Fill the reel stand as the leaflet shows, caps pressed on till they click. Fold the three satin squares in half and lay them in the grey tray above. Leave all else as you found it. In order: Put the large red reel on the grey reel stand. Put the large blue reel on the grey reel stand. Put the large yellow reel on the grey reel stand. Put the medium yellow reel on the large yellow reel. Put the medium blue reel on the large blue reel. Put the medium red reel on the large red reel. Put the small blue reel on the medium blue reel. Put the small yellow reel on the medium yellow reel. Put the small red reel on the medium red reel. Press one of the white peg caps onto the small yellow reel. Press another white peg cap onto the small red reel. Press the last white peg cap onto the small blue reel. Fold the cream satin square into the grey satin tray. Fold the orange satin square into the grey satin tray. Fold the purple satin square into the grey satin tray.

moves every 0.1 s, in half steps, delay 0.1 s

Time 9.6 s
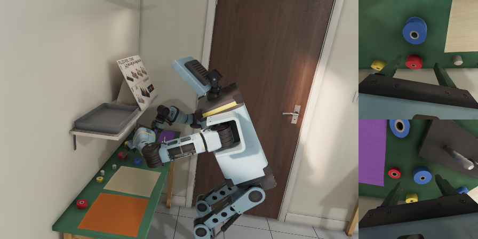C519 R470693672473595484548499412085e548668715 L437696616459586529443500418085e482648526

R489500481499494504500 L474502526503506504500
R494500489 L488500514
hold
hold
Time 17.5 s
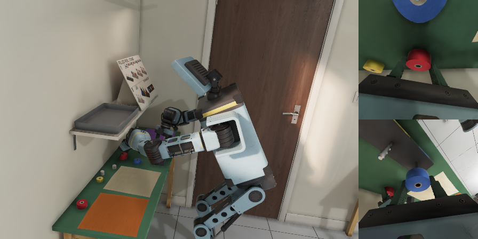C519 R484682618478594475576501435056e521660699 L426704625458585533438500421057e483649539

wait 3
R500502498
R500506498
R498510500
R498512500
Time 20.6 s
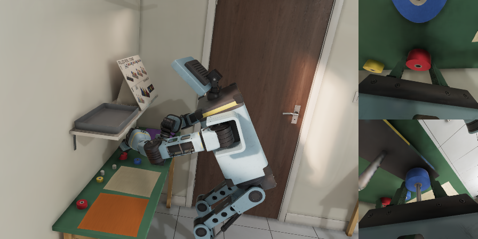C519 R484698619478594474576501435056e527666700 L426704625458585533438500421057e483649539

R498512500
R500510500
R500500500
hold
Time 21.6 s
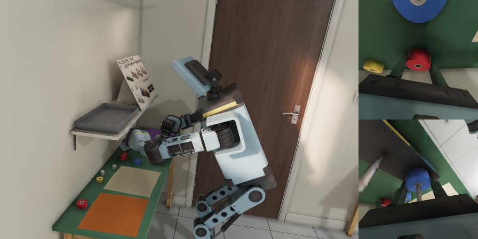C519 R484699619477594474576501435056e528666701 L426704625458585533438500421057e483649539

hold
hold
R500494502
R500484502
R500470502
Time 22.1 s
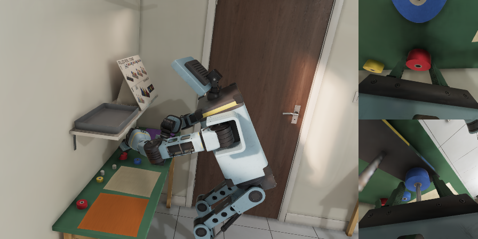C519 R484699618478594474576501435072e527666700 L426704625458585533438500421057e483649539

R502458502
R503444504
R503432506
R501430508500502500500
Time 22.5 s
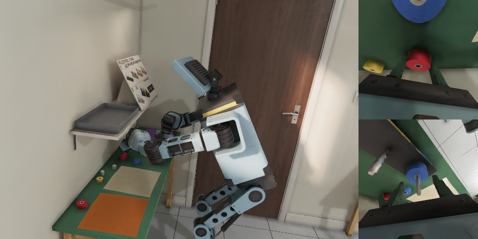C519 R485688619477594474576501435072e523661701 L425704625458585533438500421057e483649539

R496434513500504500500
R485450524498508500503
R472476543496516503500
R460498559496524503500
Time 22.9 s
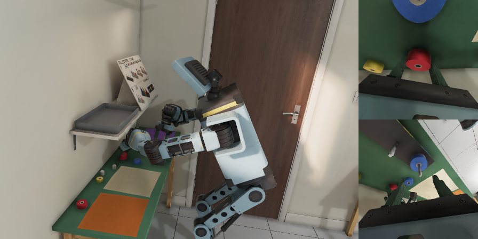C519 R483675623476594474573500432075e522657703 L425704625458585533438500421057e483649539

R453510566496528503500
R451512568497528505503
R451514568497526505500
R451518564497528505500
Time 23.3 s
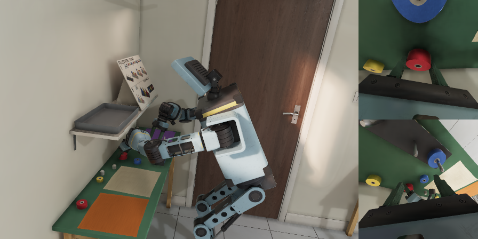C519 R474677636469592477560500420078e527656709 L426704625458585533438500421057e483649539

R454526557497528505500
R455534551499528506500
R454538547499528506500
R454540547499528506504e515506506
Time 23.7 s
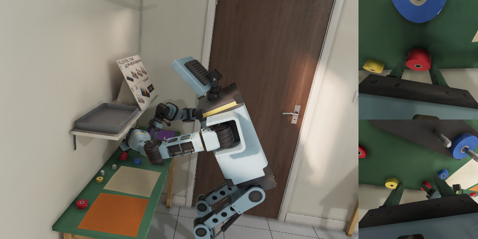C519 R463683650461591483539500408078e534658713 L426704625458585533438500421057e483649539

R454540547499528504500
R452538544499526504500
R447532538499524504500
R441522535499524504500
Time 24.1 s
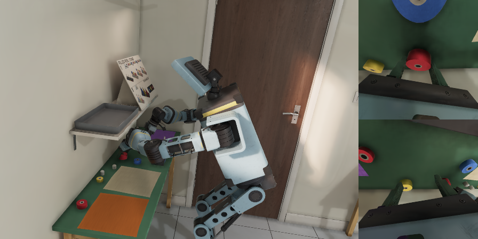C519 R454691659456589490522500403082e535659713 L426704625458585533438500421057e483649539

R434516530500522502500
R435510522500518502500
R442506517500514500500
R454506515500512500500
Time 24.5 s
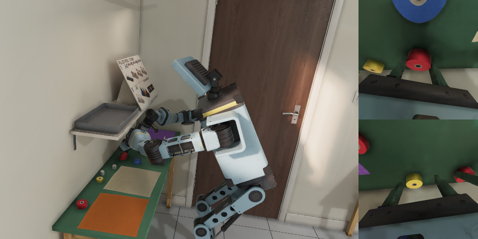C519 R440695665454588497507500400082e530660708 L426704625458585533438500421057e483649539

R465504511500508502500
R481502507500506502500
R492500501
hold
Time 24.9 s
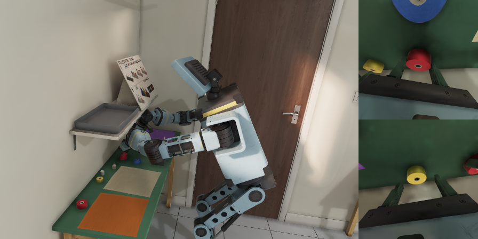C519 R433696668453588500500499400082e525660704 L425704625458585533438500421057e483649539

R500500500
hold
R498504500
R494510501
R490516501502498500496
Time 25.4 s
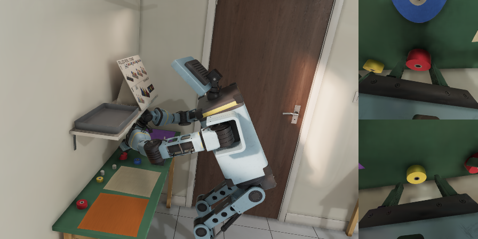C519 R432697668453588500499500400082e525660703 L426704625458585533438500421057e483649539

R488522504
R486524502500500500496
R486524502
R486522502
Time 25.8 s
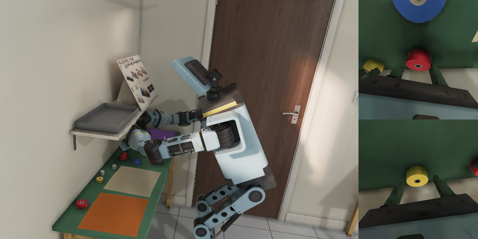C519 R430701669453588500500500400075e524661702 L426704625458585533438500421057e483649539

R488518502
R492512501
R496506501
hold
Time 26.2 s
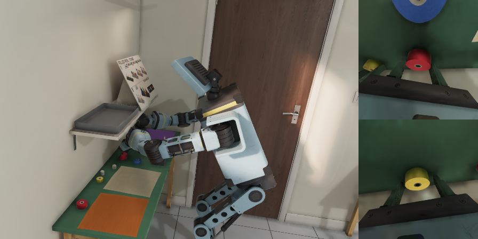C519 R427705669453588500500500400075e523662699 L426704625458585533438500421057e483649539

hold
R500500500500500500496
hold
R500500500500500500496
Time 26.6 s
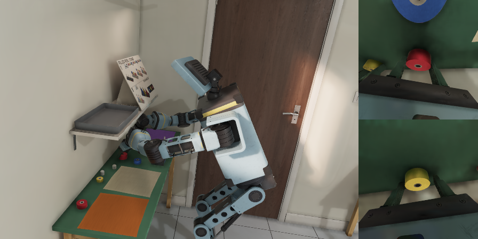C519 R427705669453588500500500400071e523662699 L425704625458585533438500421057e483649539

hold
R500500500500500500496
hold
R500500500500500500496
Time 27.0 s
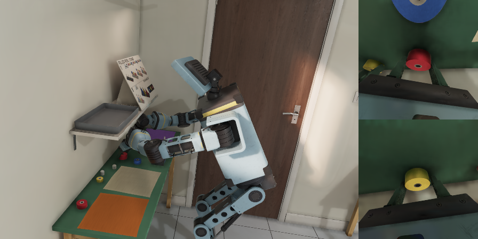C519 R427705669453588500500500400063e523662699 L425704625458585533438500421057e483649539

hold
R500500500500500500496
hold
R500500500500500500496
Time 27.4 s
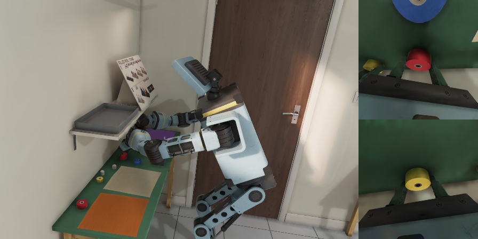C519 R427705669453588500500500400057e523662699 L426704625458585533438500421057e483649539

hold
R500500500500500500496
R500500500500500500505
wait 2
R506490499
R514480498
R522472497500498500500e507490521
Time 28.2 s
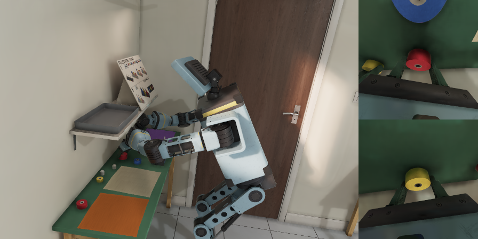C519 R428704669453588500500500400057e523662700 L425704625458585533438500421057e483649539

R531468493500496500500
R547466487500492500500
R560470481500488498500
R567476476500482498500
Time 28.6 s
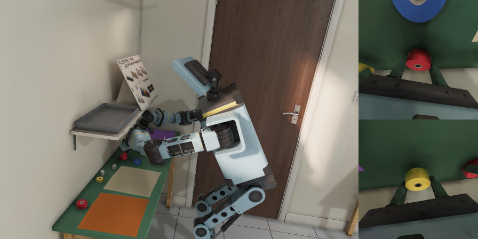C519 R436697666453588498504500400057e526660705 L425704625458585533438500421057e483649539

R569480474500480500500
R567480474500478500500
R563478472500478498500
R555472474500476498500
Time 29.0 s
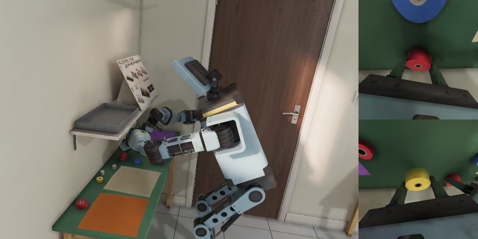C519 R451692661454588492519501402057e534660712 L426704625458585533438500421057e483649539

R547468473500474498500
R541466474498472500500
R541464476500472500500e507478519
R541464474500474500500
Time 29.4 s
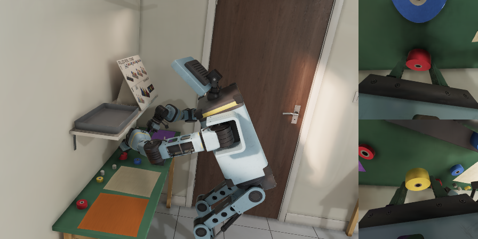C519 R462684654457588481540500408057e538657717 L426704625458585533438500421057e483649539

R541464474500474498500
R541466474500472498500
R541472476500472500500
R543482475500474500500
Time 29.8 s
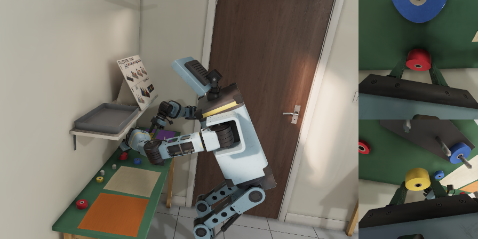C519 R471677649462589473558500419057e538653719 L426704625458585533438500421057e483649539

R547488473500474500500
R547494473500474500500
R545496475500474498500
R541498478498476498500
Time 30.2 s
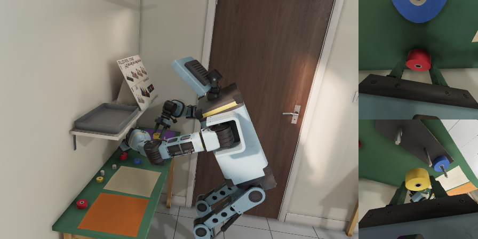C519 R480675644467589467571501430057e540653720 L426704625458585533438500421057e483649539

R534498481498480500500
R524498484500486500500
R517500489500490500500
R509500495
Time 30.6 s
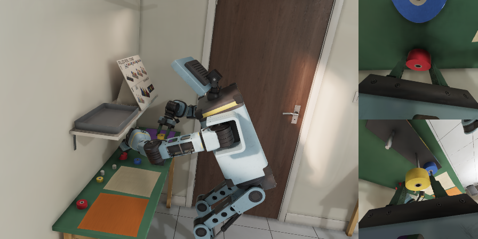C519 R486674640472588463580500440057e541653721 L426704625458585533438500421057e483649539

hold
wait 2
R500502500
R502506500
R504510499
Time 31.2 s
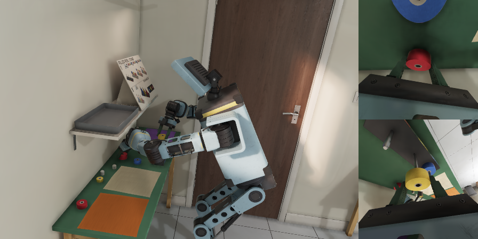C519 R487675639472588462581500441057e541653721 L426704625458585533438500421057e483649539

R506510499
R504510499
R502512500
R500512500
